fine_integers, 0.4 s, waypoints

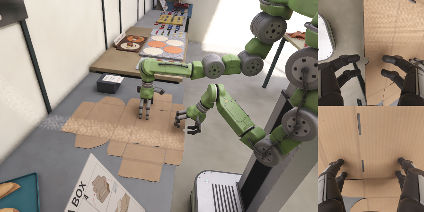R 582 -148 15, 1 0 -100, 4 100 0, 126, tips 19 -71 146, 18 71 146, -18 71 146, -18 -71 146. L 381 -29 9, 45 -2 -89, 89 -4 45, 46, tips 18 31 130, 18 -31 131, -18 -31 131, -18 31 131. Base. Camera 471 764 697, 4 -81 -58, -99 -9 7
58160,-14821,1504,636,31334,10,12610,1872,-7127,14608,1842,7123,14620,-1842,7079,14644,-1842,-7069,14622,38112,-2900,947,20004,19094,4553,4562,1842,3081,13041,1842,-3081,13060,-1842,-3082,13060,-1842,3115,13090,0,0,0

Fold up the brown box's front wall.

57907,-14943,574,715,31420,22,11133,1870,-6876,14716,1842,6775,14771,-1842,6932,14715,-1842,-6972,14689,41649,-2919,3035,19973,19120,4566,4573,1842,3144,13059,1842,-3138,13100,-1842,-3139,13100,-1842,3105,13113,11,0,1
